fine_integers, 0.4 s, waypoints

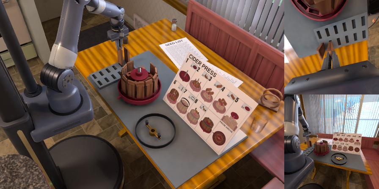R 461 253 912, 0 0 -100, -99 -11 0, 7. Base. Camera -15 -916 1862, 32 60 -73, 88 -48 0
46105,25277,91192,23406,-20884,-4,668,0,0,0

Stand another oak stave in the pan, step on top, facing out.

47578,22982,94895,25645,-17986,-118,0,-21,4,-3
